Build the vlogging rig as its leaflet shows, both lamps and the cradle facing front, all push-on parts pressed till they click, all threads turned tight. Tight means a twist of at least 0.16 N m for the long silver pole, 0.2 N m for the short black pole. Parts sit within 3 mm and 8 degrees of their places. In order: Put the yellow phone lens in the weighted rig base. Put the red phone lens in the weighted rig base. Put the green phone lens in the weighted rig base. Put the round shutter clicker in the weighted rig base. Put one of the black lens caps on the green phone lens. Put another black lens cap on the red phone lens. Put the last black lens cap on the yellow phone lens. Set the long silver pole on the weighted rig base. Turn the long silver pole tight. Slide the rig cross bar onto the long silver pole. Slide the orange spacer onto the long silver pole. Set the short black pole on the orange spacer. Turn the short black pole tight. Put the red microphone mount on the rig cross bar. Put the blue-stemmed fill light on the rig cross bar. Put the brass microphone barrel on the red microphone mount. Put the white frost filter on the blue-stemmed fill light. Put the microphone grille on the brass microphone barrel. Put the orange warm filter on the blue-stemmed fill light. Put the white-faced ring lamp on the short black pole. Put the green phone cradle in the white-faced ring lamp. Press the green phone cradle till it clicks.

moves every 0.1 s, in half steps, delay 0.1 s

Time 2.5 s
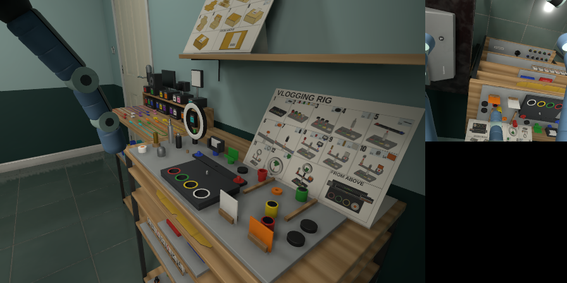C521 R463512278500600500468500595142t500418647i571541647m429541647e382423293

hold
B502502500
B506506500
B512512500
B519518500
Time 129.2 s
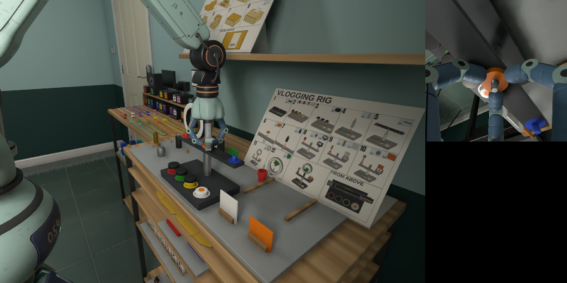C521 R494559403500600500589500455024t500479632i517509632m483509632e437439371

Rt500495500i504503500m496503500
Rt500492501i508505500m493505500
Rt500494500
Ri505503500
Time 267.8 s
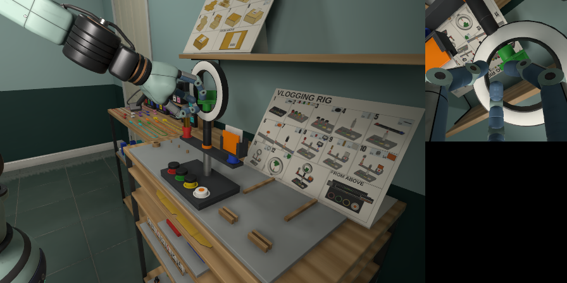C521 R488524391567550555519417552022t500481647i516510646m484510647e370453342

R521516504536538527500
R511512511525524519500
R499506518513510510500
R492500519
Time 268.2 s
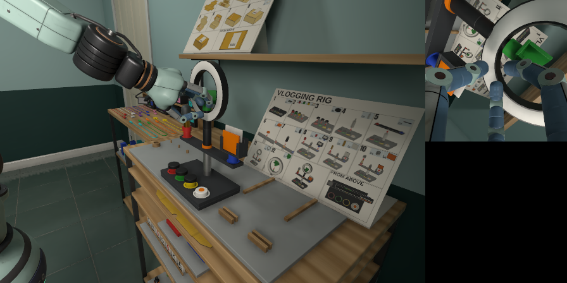C521 R490527394570550551540413529022t500481647i516510646m484510647e374452341

R491500517500498500500
R491500517
R491500517
R492500516
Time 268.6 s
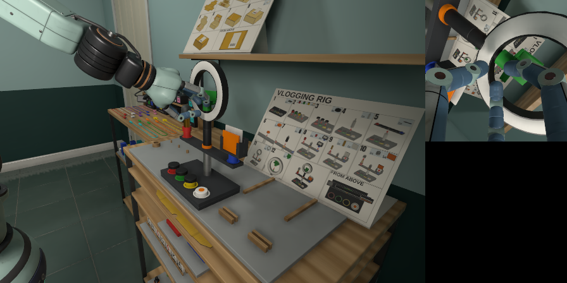C521 R488527397569550552540413530022t500481647i516510646m484510647e373453340

R497500512
R501500507
R500500503
hold
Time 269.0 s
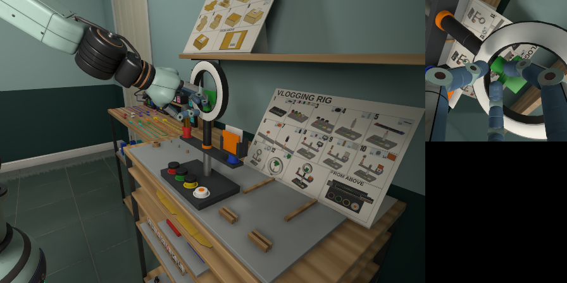C521 R488527399569550552540413530022t500481647i516509646m484509647e374453339

Ri501500501
hold
Ri501501501
R497494500m499500500
R496488498500502503500
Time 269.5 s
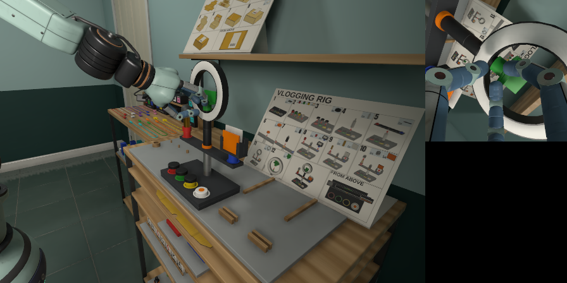C521 R488527399569550552540413530022t500481647i516509647m484509647e373453339

R499482498
R503480500
R509484505
R513492510
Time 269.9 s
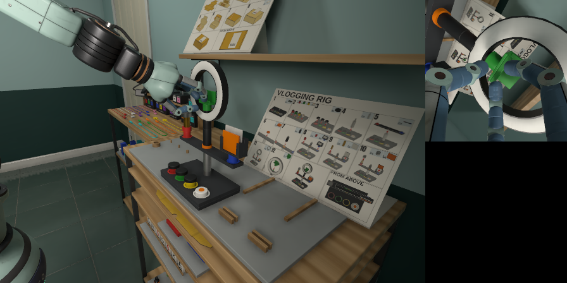C521 R488523399569551551541414529023t500481647i517510647m483509647e372453338

R510502510m501500500
R506508505
R501512502
R500514500
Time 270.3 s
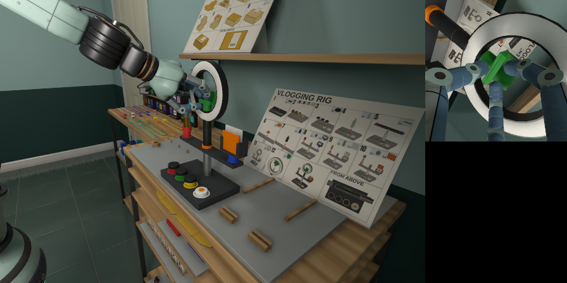C521 R490524401569551551541414530022t500481647i517510647m484509647e374452339

R500514500i500499500
R500516500
Rm499497499
Ri500495499m499495499
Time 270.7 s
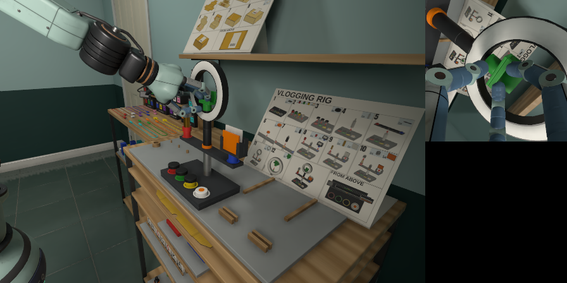C521 R489525400570550552540413529025t500481647i516514647m484514647e375452339

R503510500498500501500i500494499
Ri500493499m500493499
Ri500492499
Rm500492500
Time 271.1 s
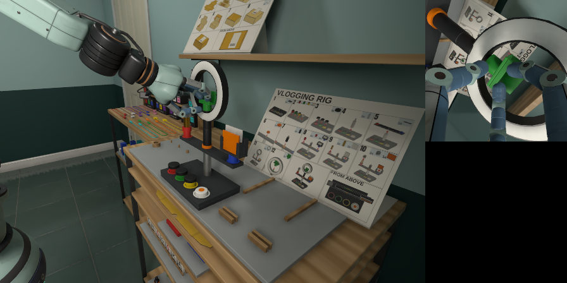C521 R489525400570550552540413529025t500481647i516514647m484514646e375452339

R501516502i500491499m500491500
R501520502i500490499m500490499
R503524500
R504526502i500489499m500489499
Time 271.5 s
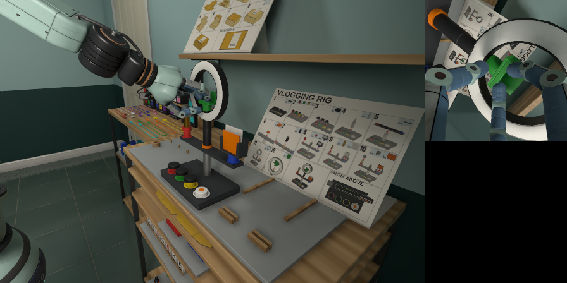C521 R489526400570549552540413529026t500481647i516515647m484515647e375452340

R503528500
R503532500i499487498m501487498
Ri500483498m501485498
Ri501481497m501483497
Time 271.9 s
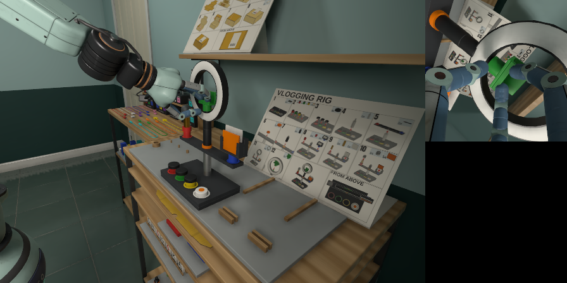C521 R489527400570548552539412528029t500481647i516519647m484519647e376452340

Ri501479497m501481497
Ri500478497m501480497
R507526502i500477497m501479497
R508518504i500476496m501478496
R509508505i500475496m501477496
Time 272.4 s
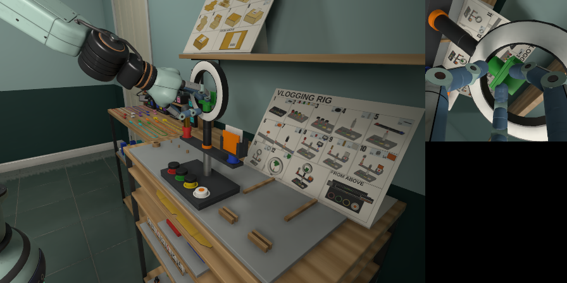C521 R489526400570548552539412528026t500481647i516515647m484515647e376452340

R509502505i499478496m501477496
R508498504i500479495m500479495
R505496504i500483496
R504492502m499486496
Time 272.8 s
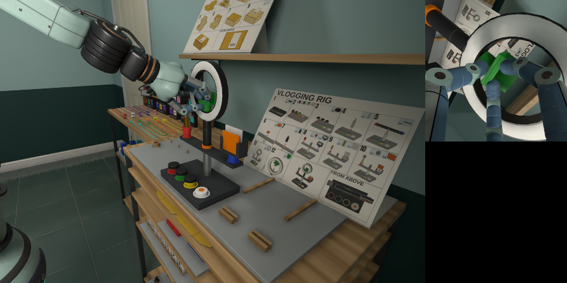C521 R491523401570550552540413529019t500481647i516501645m484501645e375453339

R500486500i500491498m500491498
R498482497i500495498m500494498
R491482492t500503499i500498499m500498499
R482486486t500503499i500505501m500505501
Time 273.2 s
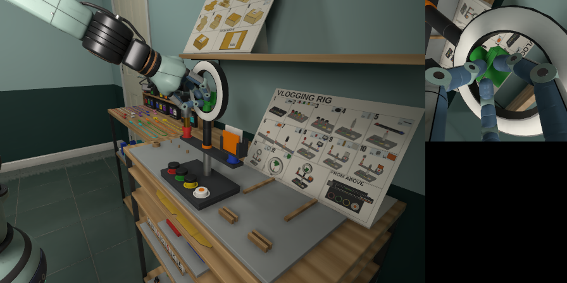C521 R490520401569551551541414530021t500480647i517494643m483494643e373453339

R478492484i500512503m500513503
R474494482497500502500t500498500i502514503m498514503
R471494479493500508500i502511502m498511502
R470494478491500512500t500495500i504508501m496507501
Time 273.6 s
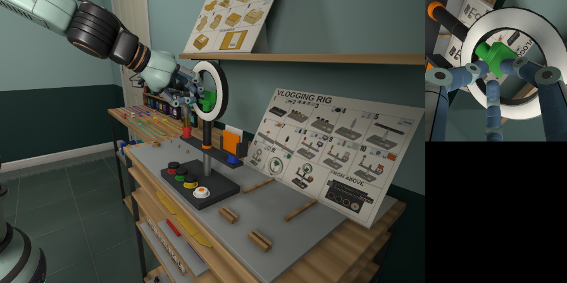C521 R484518397568553550543415532023t500480647i517508646m483508646e366453336

R473496478491500515500t500490500i509508500m491507500
R477498480490500513500
R487500490493500508500m494504500
hold
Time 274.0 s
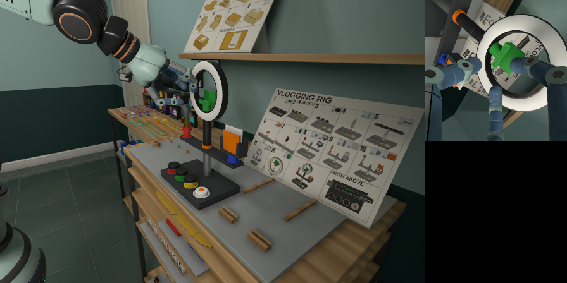C521 R479518393563562547550421537043t500470647i525515647m475514646e361454335

hold
hold
hold
hold
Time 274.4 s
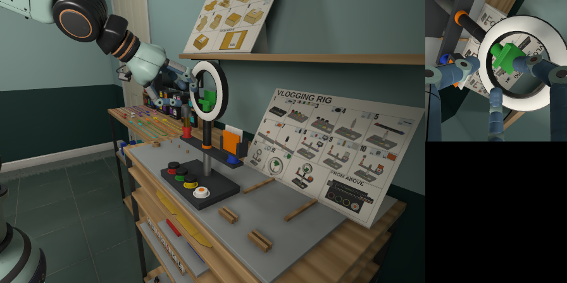C521 R479518393563562547550421537045t500470647i526516647m474515647e361454335

hold
hold
hold
hold
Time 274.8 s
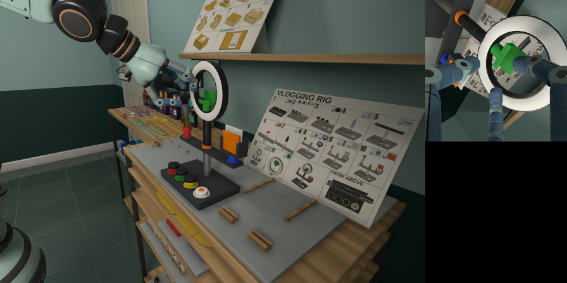C521 R479518393563562547550421537045t500470647i526516647m474515647e361454335

hold
hold
hold
hold
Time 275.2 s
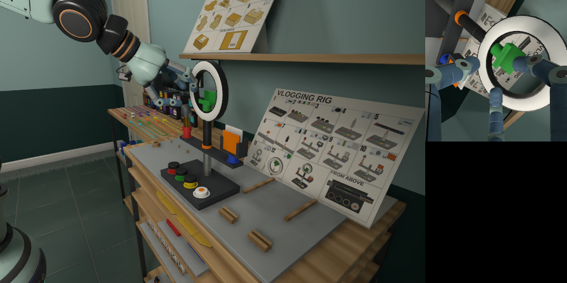C521 R479518393563562547550421537045t500470647i526516647m474515647e361454335

done
